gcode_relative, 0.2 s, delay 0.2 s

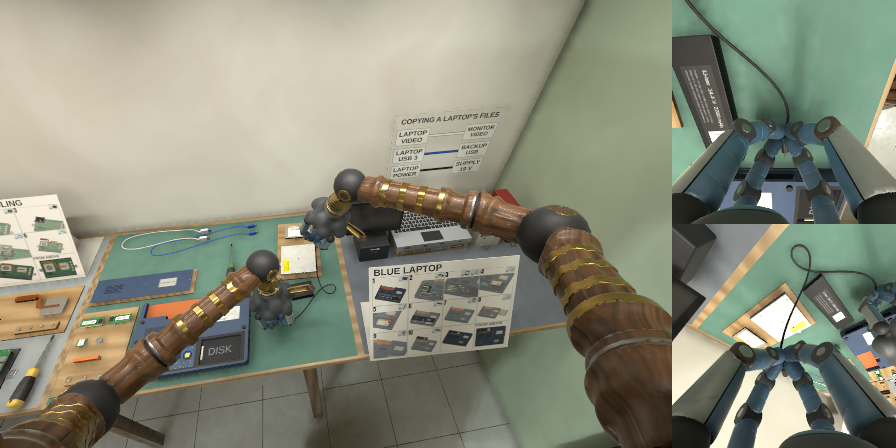R 750 65 207, 21 34 -92, -26 92 29, 3, tips 0 -10 176, 12 -1 177, 2 12 177, -13 -2 179. L 563 182 35, 0 0 -100, -58 -82 0, 7, tips 0 13 177, 11 0 176, 2 -14 178, -13 2 177. Base. Camera 118 1 951, 68 0 -73, 0 -100 0

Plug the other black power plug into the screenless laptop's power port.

T1 G91 G1 X-9.4 Y-21.1 Z20.4 A-1.2 B1.0 C-1.4 S0.0
T2 G91 G1 X7.4 Y-3.5 Z31.0 A-0.5 B-1.1 C-11.7 S4.5
T2 M100 (thumb) 0.0 3.7 1.2
T2 M100 (index) 4.8 0.0 1.9
T2 M100 (middle) 0.0 -3.9 1.1
T2 M100 (ring) -4.0 0.0 1.1
